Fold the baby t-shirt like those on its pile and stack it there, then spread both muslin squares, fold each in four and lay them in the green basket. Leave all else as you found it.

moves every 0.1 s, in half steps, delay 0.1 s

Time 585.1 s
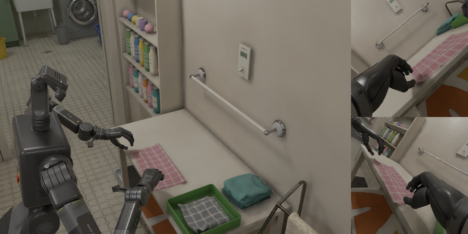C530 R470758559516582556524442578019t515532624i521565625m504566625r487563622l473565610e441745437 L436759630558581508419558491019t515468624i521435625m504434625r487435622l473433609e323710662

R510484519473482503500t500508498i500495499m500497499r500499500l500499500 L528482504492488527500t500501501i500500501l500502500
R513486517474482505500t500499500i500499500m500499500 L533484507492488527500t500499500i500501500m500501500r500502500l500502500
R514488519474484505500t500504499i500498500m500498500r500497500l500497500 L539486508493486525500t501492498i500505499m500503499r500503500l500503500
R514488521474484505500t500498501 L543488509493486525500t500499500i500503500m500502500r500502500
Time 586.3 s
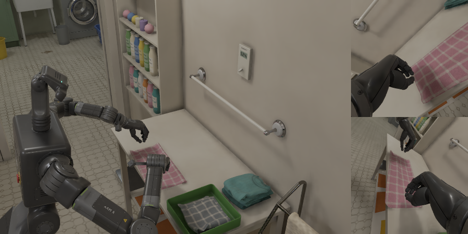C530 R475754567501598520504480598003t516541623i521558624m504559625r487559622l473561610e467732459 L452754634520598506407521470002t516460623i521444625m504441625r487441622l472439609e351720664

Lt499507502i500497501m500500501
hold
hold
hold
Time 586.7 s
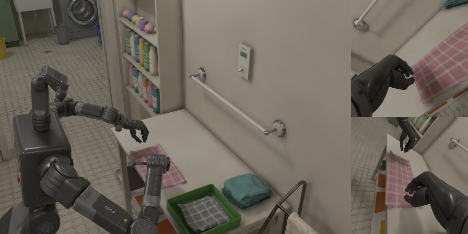C530 R475754567501598521504479598008t515536624i521558625m504558626r487559622l473561610e467732459 L452755634520598506407521470007t515464624i521442625m504441625r487441622l472439609e351720664

R496510509494494499500t500501500i500499500m500499499r500499500l500498500 L527510497497492505500t500499500i500501500m500502500r500501500l500501500e538510496
R496522522488486500500t501504499m500498499r500497500l500497500 L554522497496486511500t501495499m500501500r500503500l500503500
R496528528486484499500t500502500i500498500m500498500r500498500 L562528497495482513500t500498500i500502500m500502500r500502500
R497526524486484499500t500503499m500499500r500495500l500495500 L554526497495482513500t500496499i500502499r500505500l500505500
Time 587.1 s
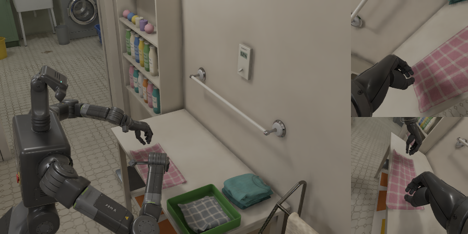C530 R475758570500599515498485599005t515538624i521558625m504557625r487557622l472559610e468732463 L459758634515599505408515464004t515462624i521442625m504443625r487443622l472441609e359722663

R494524517486484499500t501512496i500494498m500497499 L540522496495482513500t501488496i500507498m500504499r500505500l500504500
R496522511488484500500t500503501i500496500m500495500r500496500l500495500 L527520495496484511500t500497500i500504500m500505500l501504500
R497522504492490498500i500497501r500497500 L517522497496490507500i500502501m500505500r500503500
R498522500t500499502i500496501m500496501 L510524500500496502500t500501502i500503501
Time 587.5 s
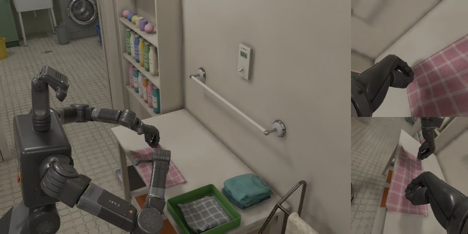C530 R474764573499600505486495599000t515542624i521554626m504552625r487552622l472553610e471733472 L467764633505600502412505452000t515458624i521446625m504448625r487448622l473446610e373727658

R498520500t501507497i500495498m500498499 L504522501t501494498i500504498m500502499
R498518500t502520492i499488495m501494497 L502518498t502481492i499511495m500505497
R498514498t502521491i499488495 L500512498t503478490i499512494m501507497
R500510498t502513496i499492497m500496499 L500508498t502489496i499508498m500504499
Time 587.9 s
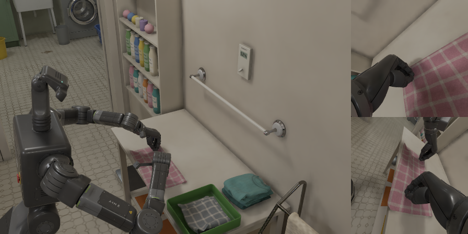C530 R474768573499600505486495599000t515545623i521552626m504550625r487551622l472553610e470734472 L468768634505600502413505452000t515455623i521448625m504450624r487449622l473447610e374729657

R500506500t502510496m500497499r500496500l500496500 L498504500t501500500i499502500m500501500
Rt503521490i498486494m500494497 L498504500t502489496i498508497m500503499r500504500l500504500
R500504500t504528485i498483492m501492496 L500504500t503477489i498514494m501506497
R502504502 L504504503t504472486i499516492m501507496
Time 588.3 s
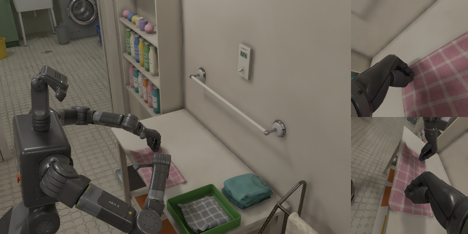C530 R474769573499600505486495599000t514547623i521552626m504550625r487547622l472549610e469735472 L469769633505600502413506452000t514455623i520448625m504451625r487452622l472450610e374729656

R501502504500502500500i498483492 L509504508500502502500
R503502507500504500500 L514504511500504500500i501517492
R504502511500506500500 L520504514500506500500
R503502513498508500500 L521504515500506500500
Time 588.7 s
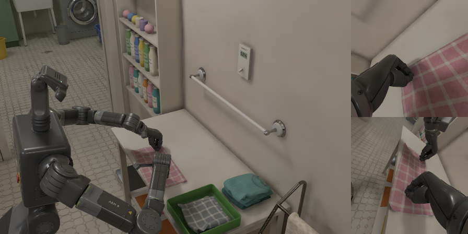C530 R475769575499600506488494599000t514547623i521552626m505550625r487547622l472549610e469735473 L471769635506600502412506453000t514453623i521448625m504451625r487453622l473451610e374729656

R503502515498508500500 L527502516500508502500
R505502517500508500500 L531502517500508502500i496515493e519490498
R504502519500510500500 L537502518500510500500e523488497
R502502519500512500500 L539502520502512500500i495513494
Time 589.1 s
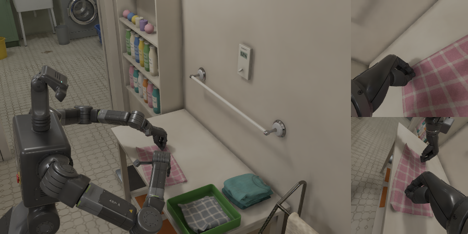C530 R476769579500600505494495600000t514547623i521552626m505550625r487547622l472549610e470735476 L478769639505600502409505459000t516444619i525455623m504453623r487453622l473451610e379727656

R500502520500512500500 L543498519502512498500t503485491i495508496
R501502523500514500500 L545498518500514498500
R501502523500514500500 L546498516500514500500
R499502524500516500500 L548498514500514500500
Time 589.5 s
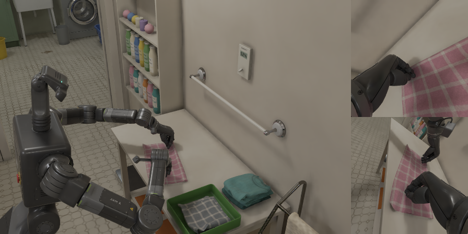C530 R477769583500600505502495600000t514547623i521552626m505550625r487547622l472549610e470736479 L486769642505600502406505467000t516443619i524455623m504454623r487453622l473451610e383726654

R497502524500516500500 L549498510500516498500
R495502523500518500500 L550498506500516498500
R494504519498518500500 L549498502500516498500
R492504519498518500500 L549498498500518498500
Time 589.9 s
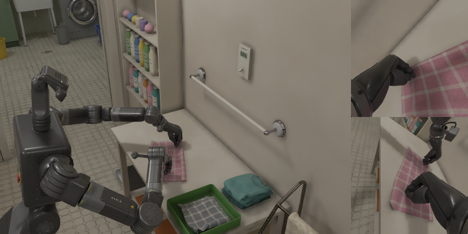C530 R476769588501600505516495599000t514547623i521552626m505550625r487547622l472549610e469738485 L498769644505600501402505479000t516443619i524455623m504454623r487453622l473451610e393724649

R492504519500518500500 L548498494500518500500
R490504518500518500500 L545498489500518500500
R489504514500518500500 L542498482500518498500
R487504512500518500500 L537498479502518498500
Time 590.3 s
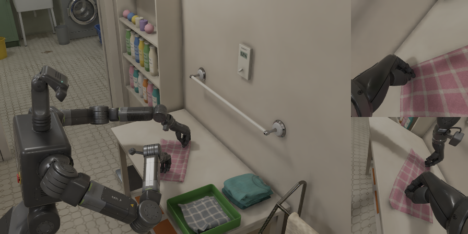C530 R475769591501600505526495596000t514547623i521552626m505550625r487547622l472549610e468739488 L506769643505600500401505491000t516443619i524454623m504454623r487453622l473451610e400722645

R491504506500512500500 L524498484
R493504503498506500500 L508498493500504500500
hold
hold
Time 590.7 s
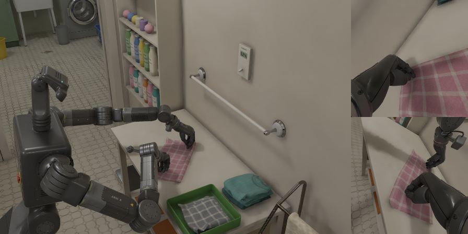C530 R474769593502600505533495594000t514547623i521552626m505550625r487547622l472549610e467741491 L511769641505600500400505498000t516443619i524454623m504454623r487453622l473451610e406721640

hold
Lt503487492
hold
L496498499
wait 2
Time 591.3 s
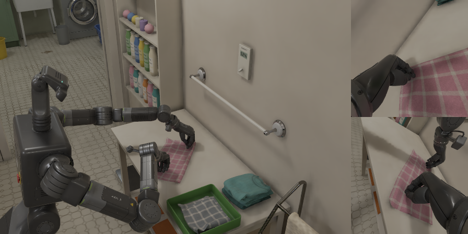C530 R474769593502600505534495594000t514547623i521552626m505550625r487547622l472549610e467741491 L511769641505600500400505498000t516443618i524454623m504454623r487453622l473451610e406721640

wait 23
R492504500500508502500e501500504 L511500486500508500500
R487504503500514502500 L526500473500514500500
R483504505500518500500 L530500461500518500500
R481504502500518500500 L527500457500518500500
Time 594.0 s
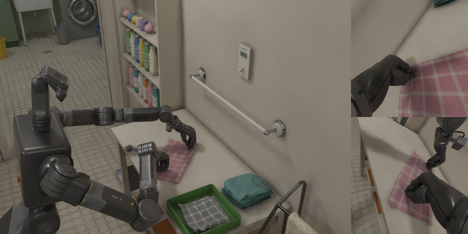C530 R473769593502600505539495592000t514547623i521552626m505550625r487547622l472549610e467741492 L514769637505600500400505504000t516443618i524454623m504454623r487453622l473451610e410720636

R480504500498518500500 L522500453500518498500
R480504500498518502500 L518500451500518498500
R480504498500518502500 L514500450500518500500
R481504494500518500500 L513500448500518500500
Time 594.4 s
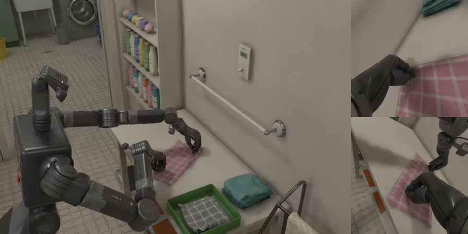C530 R470769594503600505550495587000t514547623i521552626m505550625r487547622l472549610e465743495 L518769629506600499401506516000t516443618i524455623m504454623r487453622l473451610e414719631

R479504492500516500500 L509500445500516500500
R480502490498516500500 L506500444500514500500
R482502490498516500500 L501500447500514500500e510496484
R482502490500514500500 L500500449500514500500
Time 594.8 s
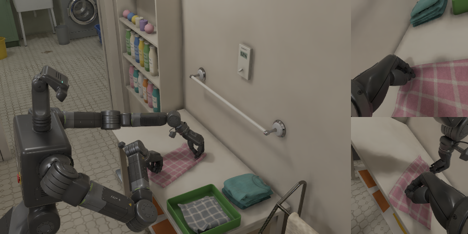C530 R466769593503600505560494580000t514547623i521553626m505550625r487547622l472549610e463745496 L521769618505600498404506527000t516443618i524455623m504454623r487453622l473451610e418719625

R482504488500512502500 L498500451500514500500
R484504489500512502500 L496500450500512500500
R486504489498512502500 L495500456500510500500
R486504489498510500500 L496500460500508500500
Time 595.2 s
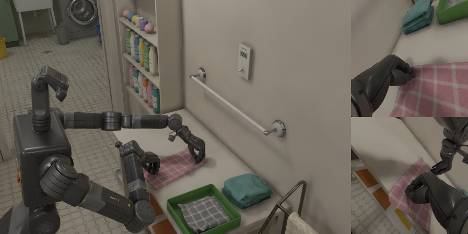C530 R464769591504600505567494574000t514548623i521553626m505550625r487547622l472549610e461747497 L521769608505600498407506536000t516443618i524455623m504454623r487453622l473451610e419719623

R488504489498508500500 L495500464500508500500
R490504490498506502500 L494500468500508500500
R491504492500506502500 L495500474500506500500
R491504492500506500500 L496500479500504500500
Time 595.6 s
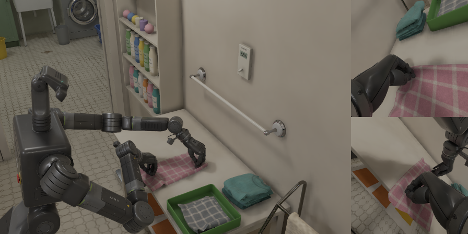C530 R462769589504600504571494570000t514548623i521553626m505550625r487547622l472549610e460748497 L520769601505600498409505542000t516443618i524455623m504454623r487453622l473451610e420720621

L497500487
R495504495 L495500493500502500500
L496500497
R496504497
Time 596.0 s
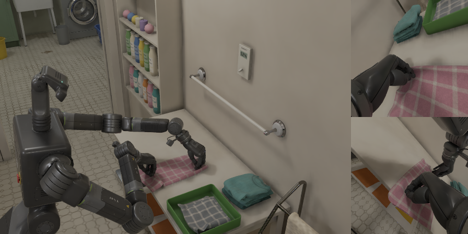C530 R461769588504600504573494568000t514548623i521553626m505550625r487547622l472549610e459749497 L520769597505600498410506544000t516443618i524455623m504454623r487453622l473451610e420720620

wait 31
R498502498
R498492498
R498484498
R498478500
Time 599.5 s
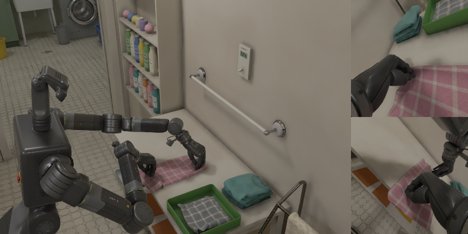C530 R461768588504600504573494568000t514548623i521553626m505550625r487547622l472549610e459749497 L520769597505600497411506544000t516443618i524455623m504454623r487453622l473451610e420720620

R498478498
R508482483500492500500
R519488465500484500500t504524487r500502500l500501500
R534492444500480500500t503517491i499487495m499495497r500504500l500504500e524480423
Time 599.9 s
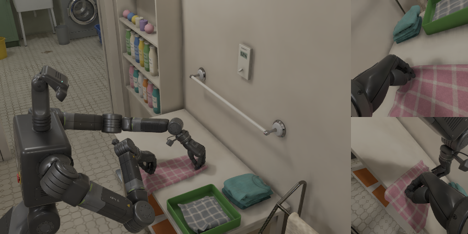C530 R463764585504600504569495572000t514548623i521553626m505550625r487547622l472549610e462747494 L520769597505600497411506544000t516443618i524455623m504454623r487453622l473451610e420720620

R541492431500478500500t502509495i500492497m499497498
R541492429500478500500t501500499i501497499m499500500 L500500500
R535496438500480500500t500498500i500498500m500501501 L500500498
R526504454 L501500496
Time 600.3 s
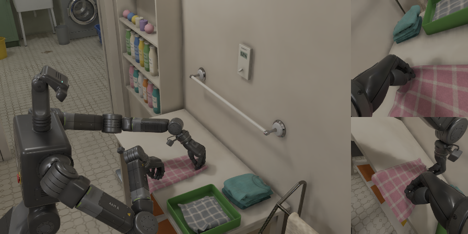C530 R470763573503600505559494581000t514545622i522553626m503550625r487551622l472552610e465743479 L520769597505600497410505544000t516443618i524455623m504454623r487453622l473451610e420720620

R516512471 L503500496
R510518482 L503500495
R507520487 L505500495i496508496
R502518492 L505500495
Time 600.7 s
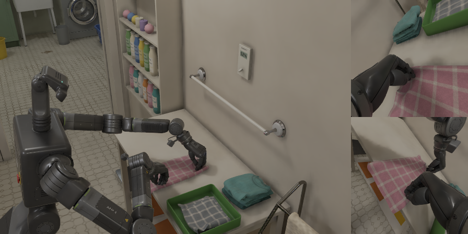C530 R474766567503600505556494583000t514544623i522553626m503551626r487551622l472553610e464742469 L521769596505600497410505544000t516443618i524455623m504454623r487453622l473451610e421720619

R498514498500498500500t501506498i499496498m500498499r500496500l500496500 L503500495
R498508502t502518493i499489495m501495497 L503500496
R500506502t504528486i498484492m501492495 L500500498
R498504500
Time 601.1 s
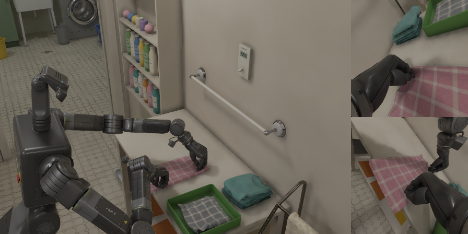C530 R474769566503600505556494583000t514547622i523551626m504550625r487547622l472549610e463743467 L522769595505600497410505544000t515443618i523455623m504454623r487453622l473451610e422719617

R494502499
R493502496t504520489
R491502496
R489502496
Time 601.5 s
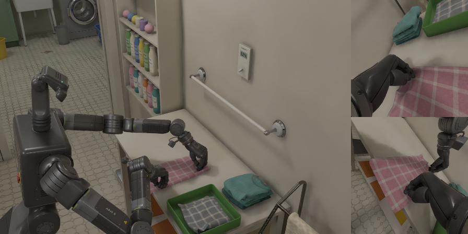C530 R474769566503600505556494583000t515555619i524548624m503549624r487547622l472549610e463743467 L522769595505600497411505544000t515443618i523455623m504454623r487453622l473451610e422719617

R487502495t504516491
R485500493
R485500493
R483502492
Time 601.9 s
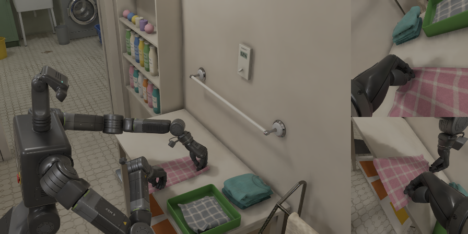C530 R471769565503600505555494583000t515556619i524548624m503549624r487547622l472549610e462743466 L522769595505600497411505544000t515443618i523455623m504454623r487453622l473451610e422719617

R483502492
R487500493
hold
hold
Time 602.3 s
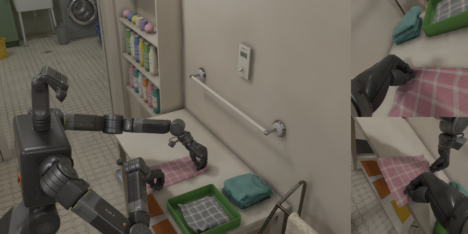C530 R469769563503600505556494583000t515557619i524548624m503549624r487547622l472549610e461744465 L522769595505600497411505544000t515443618i523455623m504454623r487453622l473451610e422719617

hold
R496490499 L500490502
R496478499 L498480502
R496470499 L498470502
R496472499t504514492 L495468505
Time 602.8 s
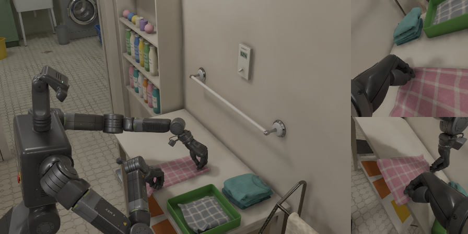C530 R469766563503600505556495583000t515557619i524548624m503548624r487547622l472549610e462743466 L522766595505600498410505544000t515442618i523454623m504454623r487453622l473451610e422718618

R493476496511498494500t503507496i496492496m501497498r500503500l500503500 L492468509499498496500t502495497i497506497m500501500r500498500l499498500
R491478494523496488500t501494502i497499499m501502500r500505500l498507501 L489470512497496493500t501508503i498499500m500495502r500494500l500496500
R486482487528494485500t500479506i498510502m500508501r500512501l500511500 L483472515497494493500t500519506i499492502m500492502r500490501l500492500
R485482485528492483500t500483505i500506502m500506501r500506500l501504499 L477472520495494493500t501518506i500493502m500492502r500494500l500495500
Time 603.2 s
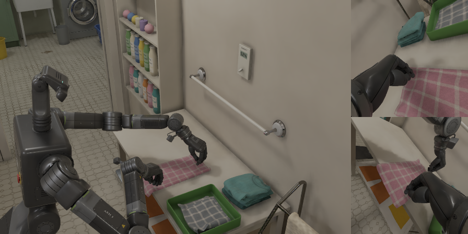C530 R468762563508599515553483583000t514556618i522550624m504550624r487551622l471554610e461743462 L521761597508600497410508543000t514443618i522452623m504453623r487449622l472448609e420718622

R483486482528492483500t500477505i501510502m500510502r500508500l501505499e466494430 L470474526496496491500t500521506i500490502m500492502r500494500l499493500e467506552
R484488480530492484500t499480505i501507503m500507502r500501499l501502500 L467472532496496491500t500519505i501492503m499491503r500498499l500497500
R480490477530492486500t499475505i502512503m500512503r500506500l500507500 L462470537495496493500t499522505i501488503m499490503r500496500l500495500
R478492477527492487500t498474505i502513503m500513503r500506500l500507500 L462474537495496493500t499522506i501488505m499490504
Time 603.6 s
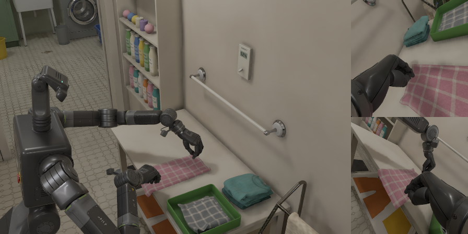C530 R465759559517592536545460580000t514554616i523551624m504551622r487559621l473560609e454742447 L516756602514599495409515539000t514445617i522452623m504452622r487443621l472441609e413719632

R487494485516496491500i502514503m499513503l500506500 L475484523t498522506i502487505m499489505
R493498494507498495500t499489502i500507501m500505501 Lt498522506
Rt501497501i499503500 Lt498522505i502488504
Rt501500501i498501499 Lt497520505i503487504
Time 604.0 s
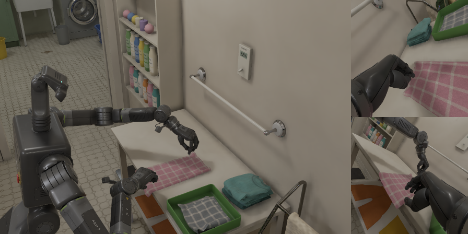C530 R463758557521586546541450576022t513528622i524565627m503564626r487565622l472566609e447741438 L512753606516598493409518537000t514447615i522453624m504451622r487440622l472438609e408721638

Rt501501501 L498496502t497519504i503487504m499489505
R498498502t501501501
Ri499500500 Li504485504
R495498503 L496496501t499507502i501493501
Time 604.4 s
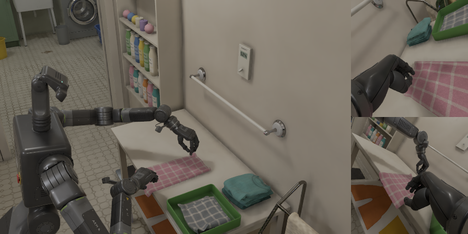C530 R463758557521586546541450576021t514529623i522565626m504564626r487565622l473566609e447741438 L512753606516598493409518537005t512462618i525442627m503442626r487440622l472438609e408721638

Rt501500501i499499499m500500499 Lt501502502i499497501m500499500
Lt502501502i498501500
L498498502t502501503m501500499
Li498502498
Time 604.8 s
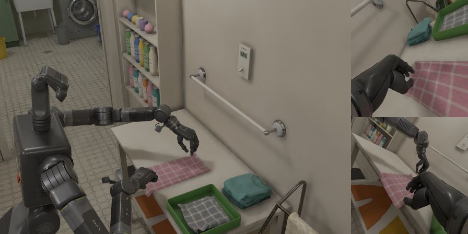C530 R463758557521587546541450576021t514529624i521564625m504564625r487565622l473566609e447741439 L511753606516598493409518538012t513466621i524439628m503440626r487440622l472438609e407721639

hold
R495500497504500499500t500498500i500503500m500503500r500503500l500503500 L476496505499498494500t501501501i499498499m500498500r500498500l500498500
R488502491511498494500 L438490512495496485500
R480504488519496490500t500496500i500504500m500504500r500504500l500505500 L407488513491496476500t501503501i499497500m500497500r500496500l500497500
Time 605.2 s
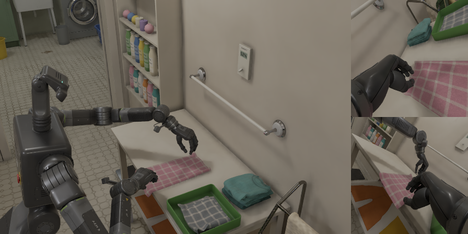C530 R463759556522585549540447575024t514527624i521566625m504566625r487567622l472569609e444741437 L507752607521597492409522536014t514468623i522439626m504439626r487439622l472436609e401723644

R478504489519494488500i500503500r500503500 L398488509489498473500
R482506490519494490500t501495500i500504500m500504500r500505500l500505500 L400494500489498473500t501504501i499497499m500497500r500496500l501496500
R486508489520496490500l500503500 L404498490489498475500
R486510491521496488500t500496500i500504500m500504500r500504500l500504500 L404502478489498475500t501504501i500496500m500495500r500496500l500496500
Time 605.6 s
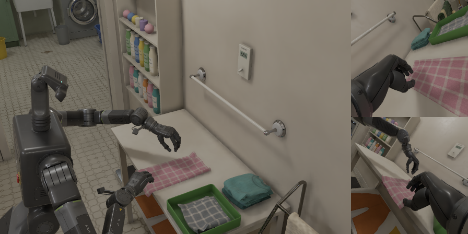C530 R459759555526576559533435569032t515523624i521570625m503570625r487571622l472573609e436742432 L489751608538592487414540532020t515471624i521436626m504436626r487435622l473433609e383730652

R485512493521494488500t500497500i500504500m501504500r500503500 L402502469490498478500t500503500i500496500
R489512494516496491500t500496500i500504500m501504500r500504500l500504500 L401506463492498478500t500504500i500496500m500496500r500496500l500496500
R493514494509498494500m500503500 L400510459492496478500t500504500i500496500m500497500r500497500l500496500
R494514499505498497500t500496500i500503500m500503500r500503500l500503500 L406514460490496480500t500504500m500497500r500497500l500496500
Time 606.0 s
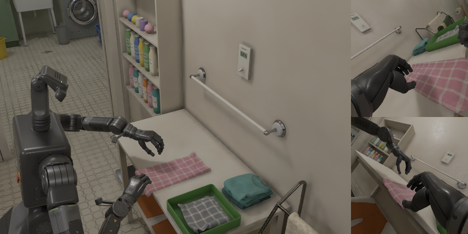C530 R457762554529566570525424560042t515519624i521575625m504575625r487576622l472578609e420749429 L467751600555582482423558527030t515476624i521431626m504431626r487430622l472428609e355741653

R494518501504500499500l500502500 L416516462490498480500t500504500i500496500m500496500r500496500l500496500
R494520501504500499500t500496500i500504500m500503500r500503500l500503500 L425518466494498480500t500504500i500496500m500496500r500496500l500497500
R494520501 L437520467495498483500t500504500i500496500m500496500r500496500l500497500
R496516501502498498500t500497500i500503500m500504500r500503500l500503500 L448522465495498485500t500503500i500497500m500497500r500497500l500497500
